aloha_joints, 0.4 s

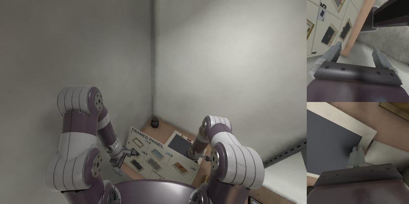R joints 11 29 70 80 -20 1 -81, 322 -239 35, 0 0 -100, -100 -1 0, 2. L joints 5 19 24 139 66 9 5, 247 174 200, -9 -16 -98, -97 24 6, 94. Torso joints 928. Base. Camera 22 4 907, 73 2 -69, 3 -100 0
[0.089, 0.340, 0.412, 2.434, 1.157, 0.160, 0.084, 1.00, 0.188, 0.506, 1.227, 1.396, -0.350, 0.010, -1.414, 0.02, 0.928, 0.000, 0.000, 0.000]

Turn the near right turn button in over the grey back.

[0.087, 0.351, 0.387, 2.447, 1.146, 0.161, 0.098, 1.00, 0.175, 0.579, 1.165, 1.399, -0.784, -0.007, -1.803, 0.00, 0.927, 0.000, 0.000, 0.000]
